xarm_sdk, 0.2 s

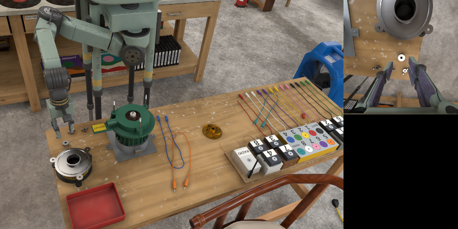R 489 -364 91, 0 0 -100, 11 -99 0, 38. Base. Camera 1357 -430 998, -62 38 -69, 41 90 13
arm.set_servo_cartesian([488.7, -364.0, 90.9, 179.9, 0.0, 6.2])
arm.set_gripper_position(270)
base.move(0.0, 0.0, 0.0)

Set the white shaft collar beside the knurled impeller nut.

arm.set_servo_cartesian([493.1, -348.5, 152.9, 180.1, 0.2, 6.2])
base.move(0.1, 0.0, 0.0)
